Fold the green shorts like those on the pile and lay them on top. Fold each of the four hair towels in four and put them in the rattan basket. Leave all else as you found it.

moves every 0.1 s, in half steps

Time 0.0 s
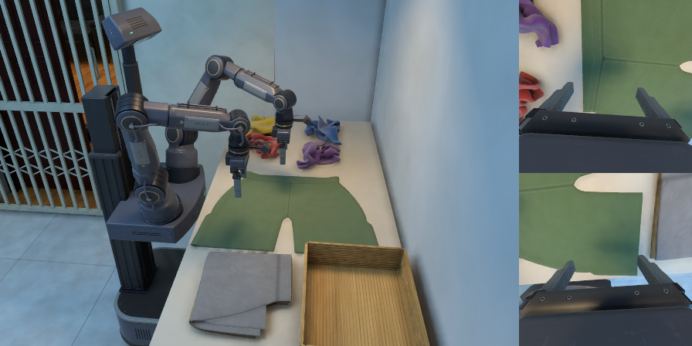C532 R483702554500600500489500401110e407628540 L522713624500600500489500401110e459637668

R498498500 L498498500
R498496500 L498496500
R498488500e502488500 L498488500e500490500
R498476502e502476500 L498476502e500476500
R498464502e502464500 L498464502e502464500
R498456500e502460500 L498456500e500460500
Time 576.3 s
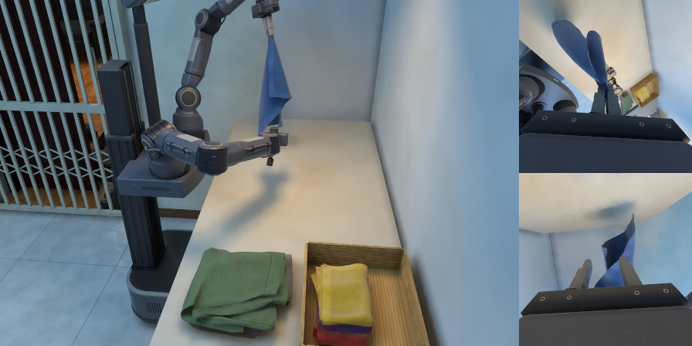C532 R515706661513531594401500513047e463669545 L510613693519591462570461440003e442608738

R502518588500512500500
R503518584500512500500
R501518586500512500500
R501516582500512500500
R500508550500508500500
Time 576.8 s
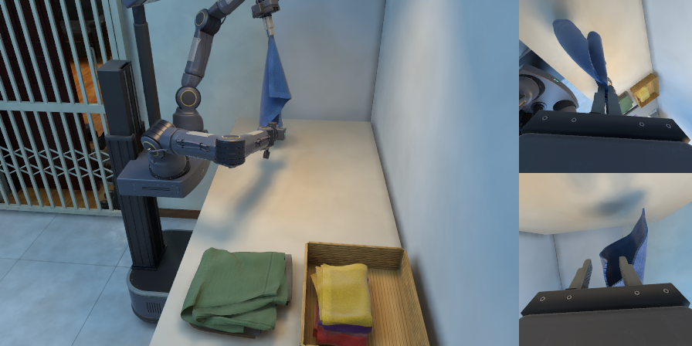C532 R516711683522531592403500524047e476670560 L510613693519591462570461440003e441608738

R500502518
L496498498
hold
hold
hold
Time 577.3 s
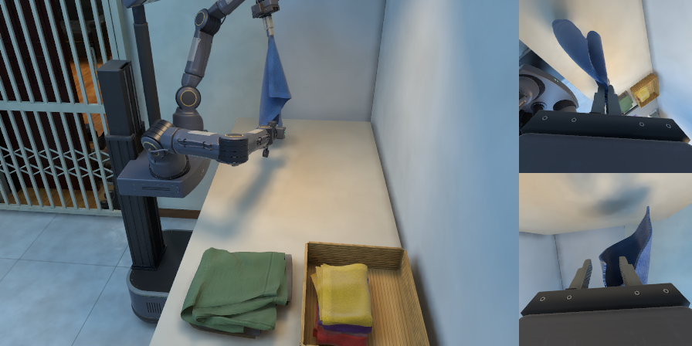C532 R517712686524531592403500525047e477670561 L510613693519591462570461440003e441608738

hold
R498498498
hold
hold
hold
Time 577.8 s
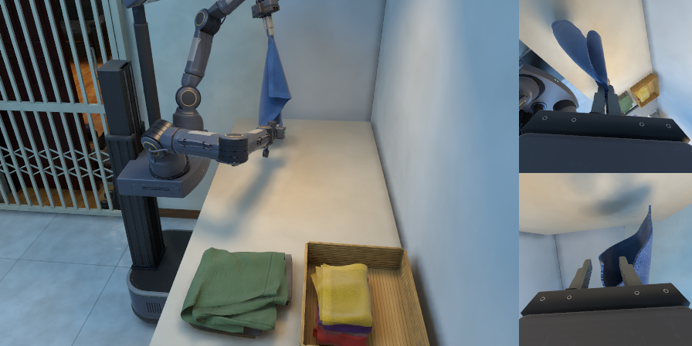C532 R517712686524531592403500525047e477670561 L510613693519591462570461440003e441608738

hold
hold
R498498500500500500495
R505496511
R513492523500498500492
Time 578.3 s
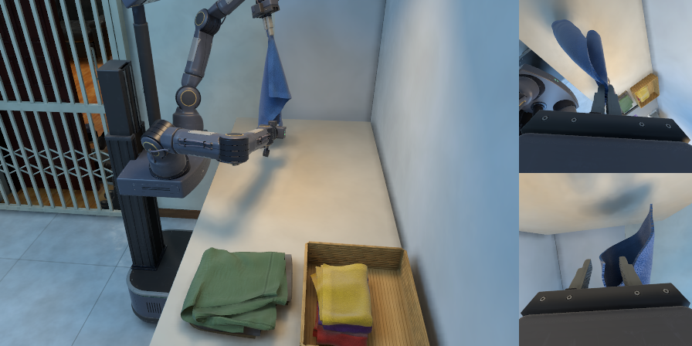C532 R517711687524531592403500525047e478670562 L510613693519591462570461440003e441608738

R515490530500496500500
R515488530500496500489
R517488530
R515488529500498498500
R508492517
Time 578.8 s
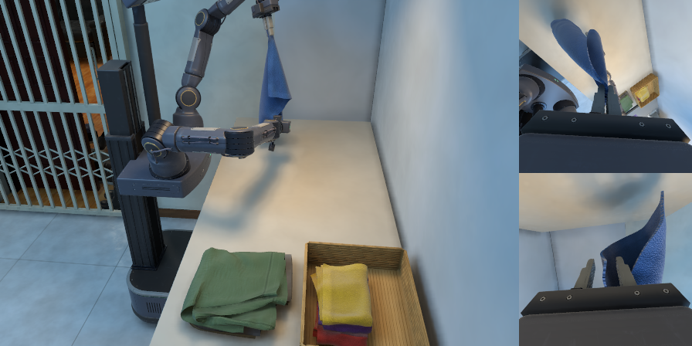C532 R522709695521531593402500522036e482668570 L510613693519591462570461440003e441608738

R501496506
R500498500500500500500
hold
hold
hold
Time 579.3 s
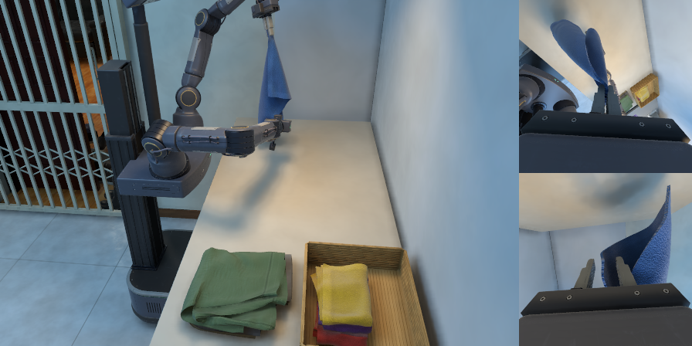C532 R522709695521531593402500522036e482668571 L510613693519591462570461440003e441608738

hold
hold
hold
hold
hold
R501504506500500500495
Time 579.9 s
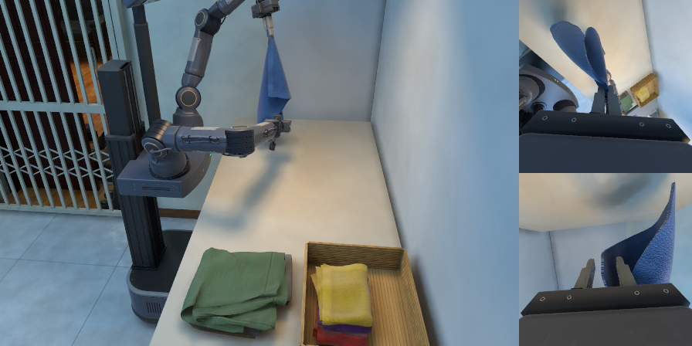C532 R522709695521531593402500522036e482668571 L510613693519591462570461440003e441608738

R505508511500500500490
R508508515
R508508515
R503504510
hold
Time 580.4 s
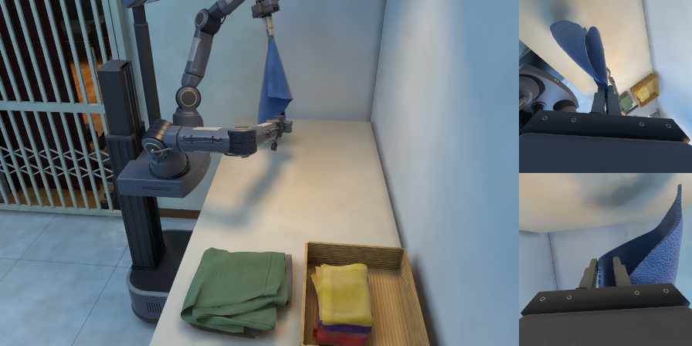C532 R524711699521531593402500522026e484670575 L510613693519591462570461440003e441608738

hold
hold
hold
hold
hold
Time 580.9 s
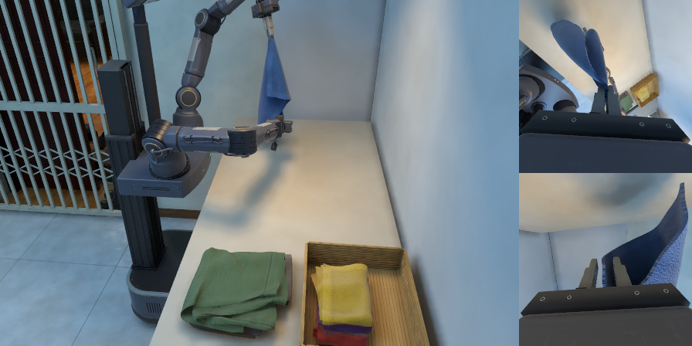C532 R524711699521531593402500522026e484670575 L510613693519591462570461440003e441608738

hold
hold
hold
hold
hold
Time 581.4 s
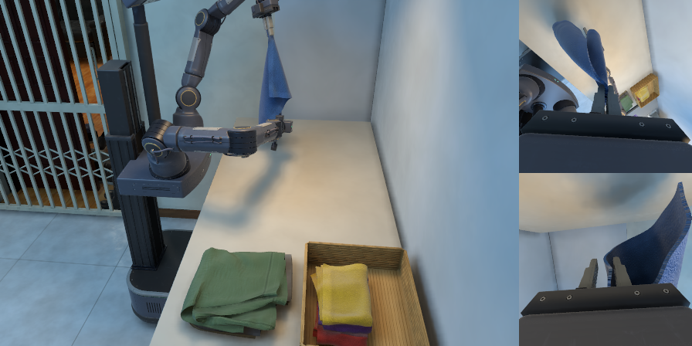C532 R524711699521531593402500522026e484670575 L510613693519591462570461440003e441608738

hold
hold
hold
hold
hold
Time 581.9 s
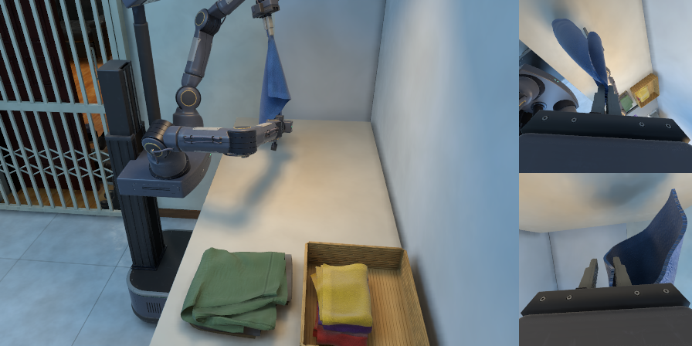C532 R524711699521531593402500522026e484670575 L510613693519591462570461440003e441608738

hold
hold
hold
hold
hold
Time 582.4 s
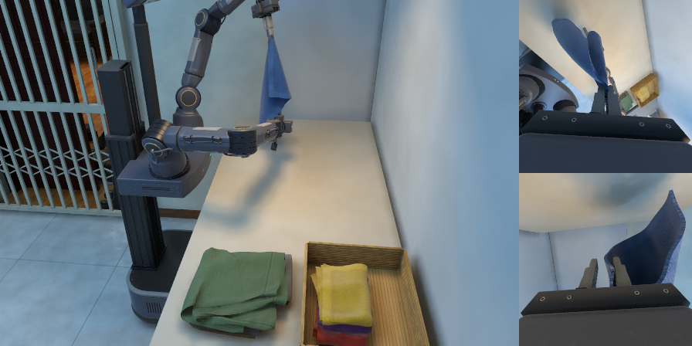C532 R524711699521531593402500522026e484670575 L510613693519591462570461440003e441608738

hold
hold
hold
hold
hold
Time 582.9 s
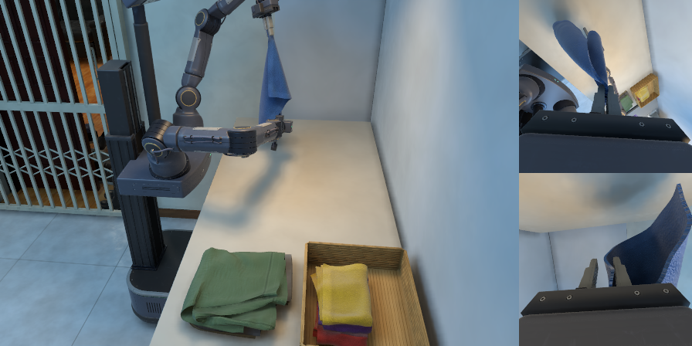C532 R524711699521531593402500522026e484670575 L510613693519591462570461440003e441608738

hold
hold
hold
hold
hold
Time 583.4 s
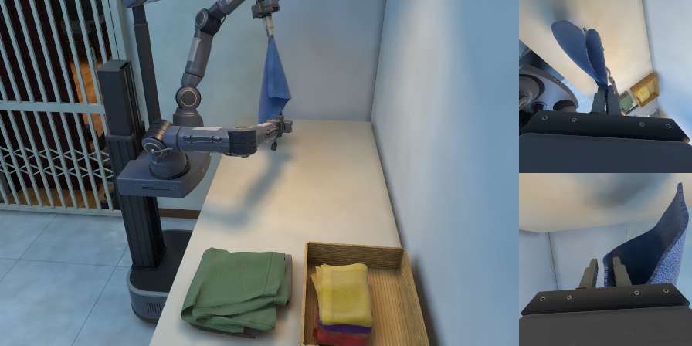C532 R524711699521531593402500522026e484670575 L510613693519591462570461440003e441608738

hold
hold
hold
hold
hold
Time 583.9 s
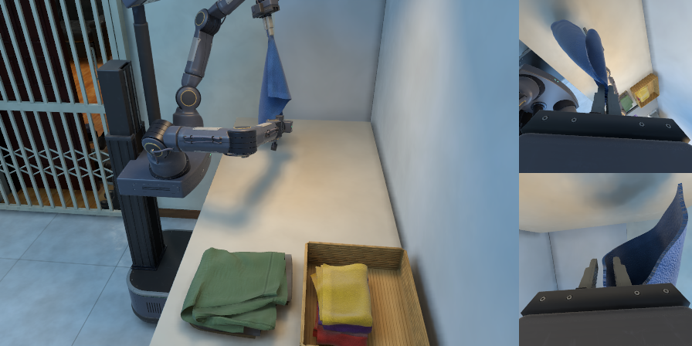C532 R524711699521531593402500522026e484670575 L510613693519591462570461440003e441608738

hold
hold
hold
hold
hold
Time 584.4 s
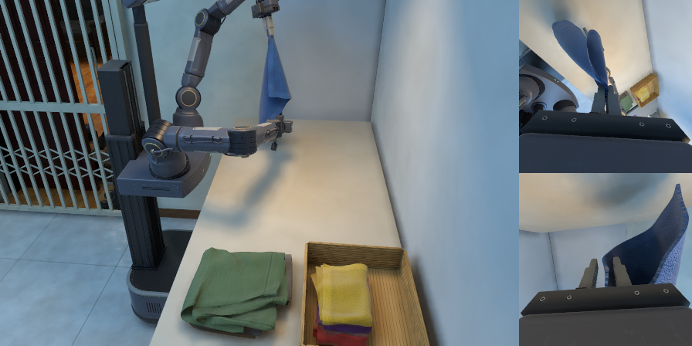C532 R524711699521531593402500522026e484670575 L510613693519591462570461440003e441608738

hold
hold
hold
hold
hold
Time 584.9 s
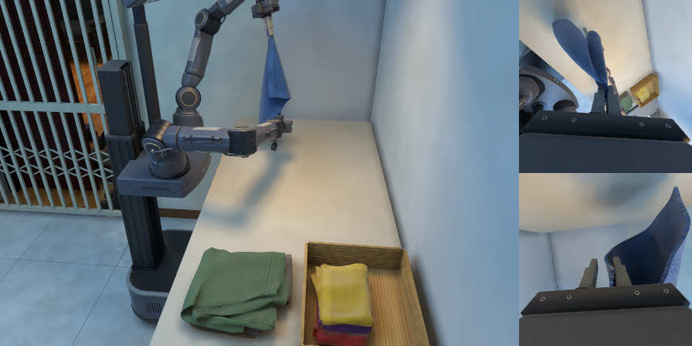C532 R524711699521531593402500522026e484670575 L510613693519591462570461440003e441608738

hold
hold
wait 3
R498498500500500500474
hold
hold
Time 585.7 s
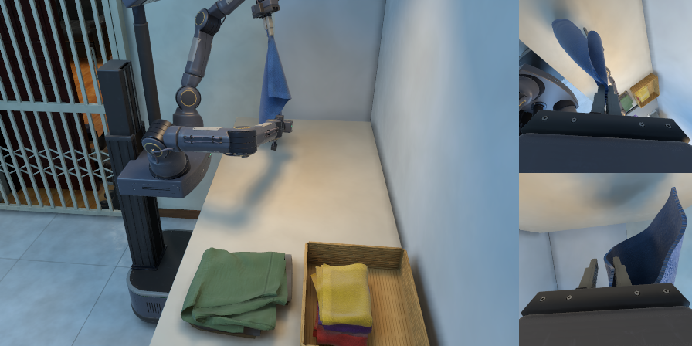C532 R524711699521531593402500522023e484670575 L510613693519591462570461440003e441608738

hold
hold
hold
hold
hold
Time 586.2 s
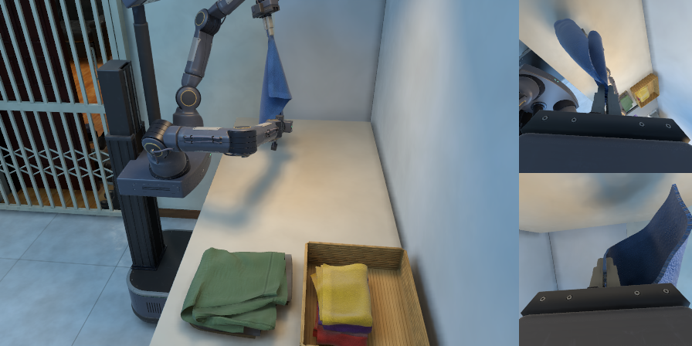C532 R524711699521531593402500522003e484670575 L510613693519591462570461440003e441608738

hold
hold
hold
hold
hold
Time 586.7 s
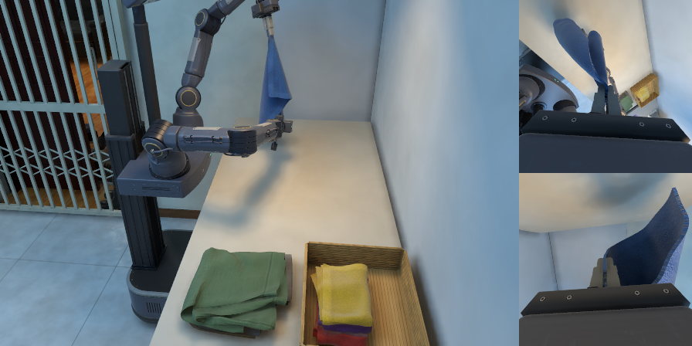C532 R524711699521531593402500522003e484670575 L510613693519591462570461440003e441608738

hold
hold
hold
hold
hold
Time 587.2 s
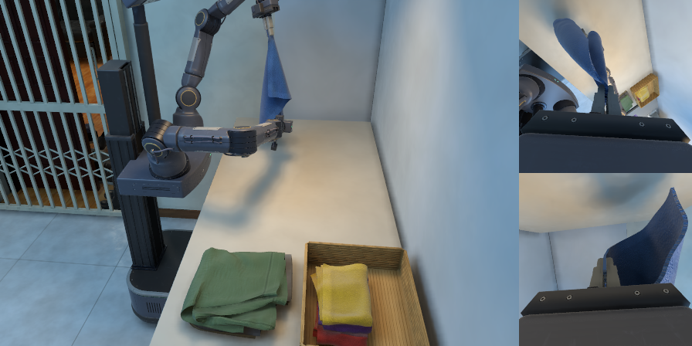C532 R524711699521531593402500522003e484670575 L510613693519591462570461440003e441608738

hold
hold
hold
hold
hold
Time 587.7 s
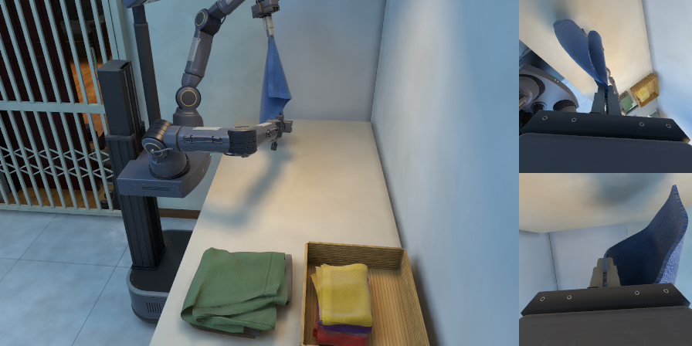C532 R524711699521531593402500522003e484670575 L510613693519591462570461440003e441608738

hold
hold
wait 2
R491480469492498501500 L496502502509510493500
R481462440484498504500 L496506504519520488500
R474448424480498504500e450392463 L494506505525526485500
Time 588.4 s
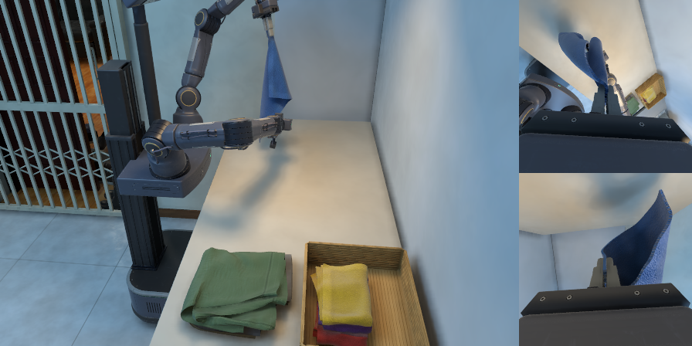C532 R522706691520538590402500521003e481661572 L510614694521592468562462431003e441608738

R472450427480498504500e444402468 L496508504527526485500
R474452428482496504500e441410474 L498508504525524487500
R476452428482496504500e435412479 L499508506525524487500
R476452428480496504500e434420483 L498508504525524485500
R474452428480498504500 L496508504525526485500
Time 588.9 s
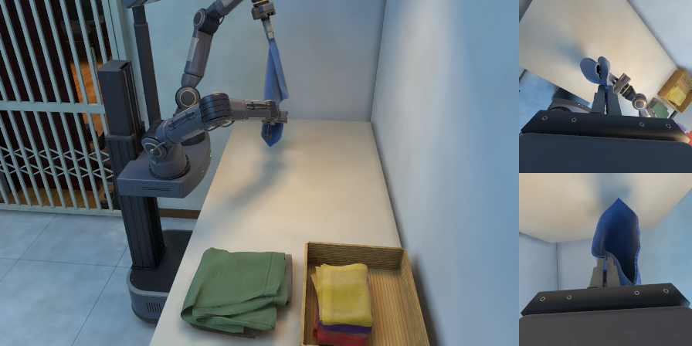C532 R516694672516553583402500519003e464637565 L510616695527595484540473412003e440607737

R475462438480498502500 L492514505519530492500
R478474450480498502500 L490524505514534496500
R477480456480496504500 L489530505510536499500e483500512
R477478454480496504500 L489530505508536499500
R477478454482498502500 L486530504508536501500
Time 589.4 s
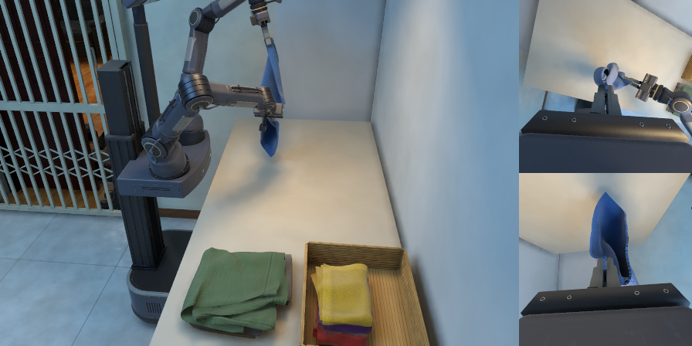C532 R510687659513567573401500517003e450623565 L508623697526596486511483402003e435607739

R477478454482498502500 L486528504510536501500
R477480452480498504500 L486530504510536499500
R477478454480496504500 L488530503510536499500
R477478454480496502500 L487530506510536499500
R477478452480498502500 L487528506510536501500
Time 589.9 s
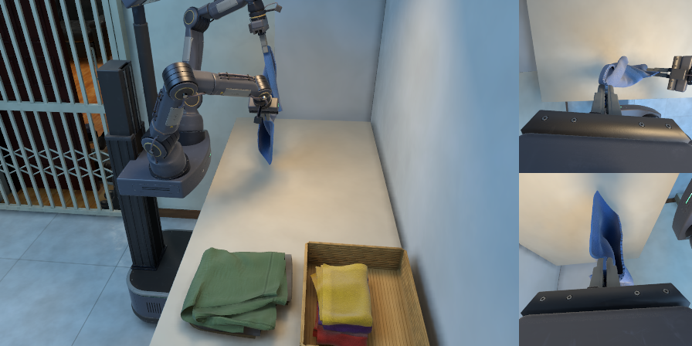C532 R505682647510579561401501515003e438615567 L505631698521597487479492403003e429606739

R475478452480498504500 L489528505510536499500
R475478452480498504500e468486504 L488530503510536499500
R477478454480496502500 L488530503510536499500
R477478454480498502500 L486530504510536501500
R477486456482498502500 L485532506508536501500
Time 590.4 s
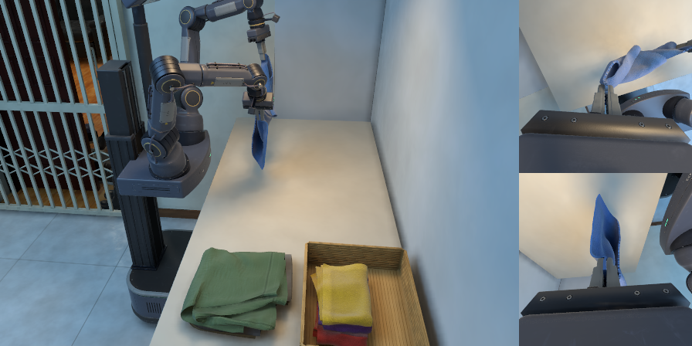C532 R499677635507588546401500514003e429610569 L502639699517598489449500414003e425605738

R476496460482498502500 L482532504506534501500
R475502458482498502500 L482534502506536501500
R473502459480498502500 L482536502506536503500
R475502458482498502500 L482536504506534503500
R476500460482498502500 L480536504506536503500
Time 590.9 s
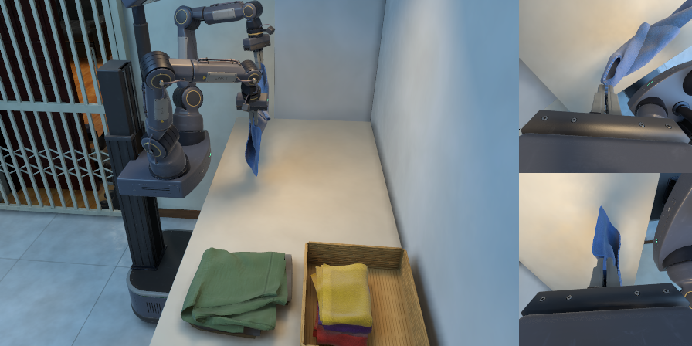C532 R493677624505595532401501513003e422607571 L498649700512599490425502434003e420603735

R476502460482498504500 L480536502506534503500
R476500460480498502500 L482536502506534503500
R475500458480498502500 L482536502506536503500
R475500458482500502500 L482534504506536501500
R475500458482500502500 L480536504506534503500
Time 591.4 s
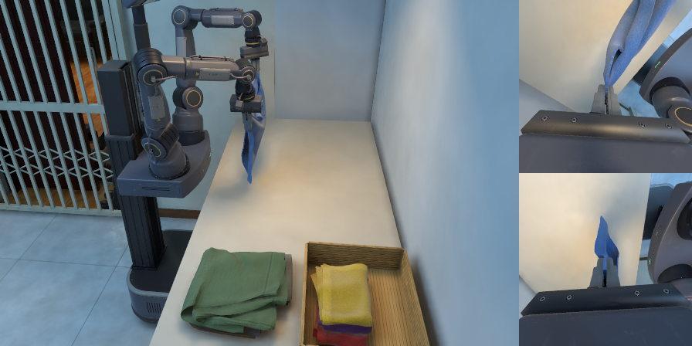C532 R487678614502599516401500512003e416605573 L494659700506600493408503461003e418603734

R475500458482498502500 L480536504506534503500
R476500460482498502500 L482534504506534503500
R475500458482498502500 L482536504506536503500
R473500459480498502500 L482536502504536504500
R476498460480498502500 L482536502504536502500
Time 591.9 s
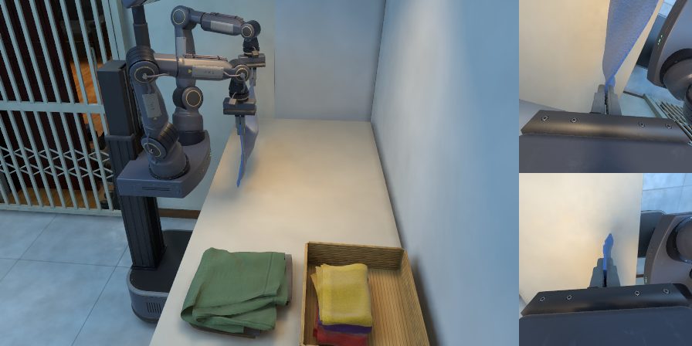C532 R481678603500600499401500510003e410604575 L490668701501600497400501491003e417603733

R476498460482498502500 L482534504506534501500
R476498462482500502500 L482532504506532503500
R483498476488500501500 L488520501504522502500
R493498491 L496508500
hold
